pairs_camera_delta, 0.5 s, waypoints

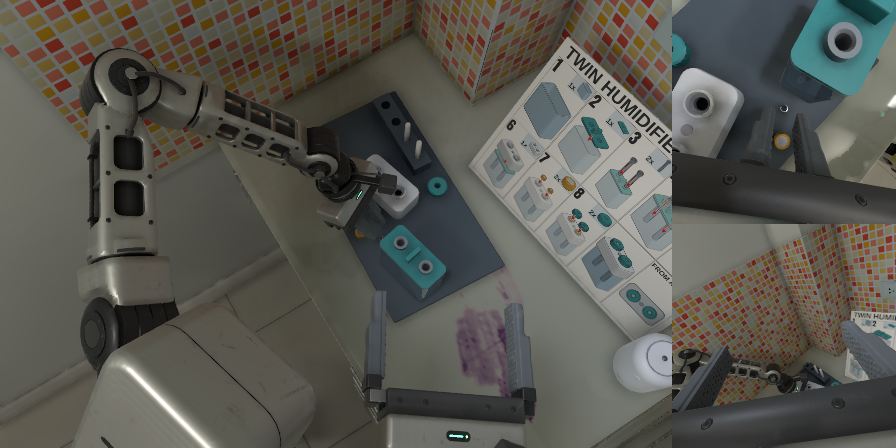R 97 78 566, 5 -90 43, 99 10 9, 110. L 64 3 1107, 43 52 74, -51 82 -27, 20. Base. Camera 1108, -5 -34 -94

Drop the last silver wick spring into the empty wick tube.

R: position x=+0 y=+0 z=+0 | L: position x=+1 y=+4 z=+6 rotation rx=+0.1 ry=+0.7 rz=+1.9 | base forward=+0 left=+0 turn_left=+0.0
